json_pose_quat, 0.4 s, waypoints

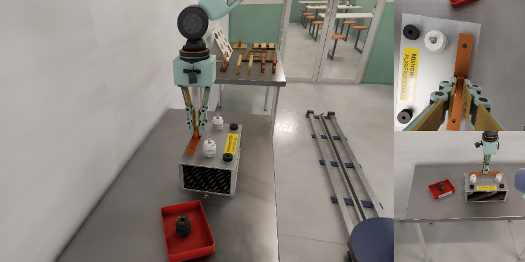R 956 172 165, 0 0 -100, 100 0 0, 13. Camera 771 916 599, 21 -84 -51, -97 -22 -3
{"arm": {"position": [0.956, 0.172, 0.165], "rotation": [0.001, -0.707, -0.708, -0.001], "gripper": 0.013}}

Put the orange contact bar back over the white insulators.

{"arm": {"position": [0.934, 0.177, 0.235], "rotation": [0.002, -0.707, -0.708, 0.003], "gripper": 0.000}}
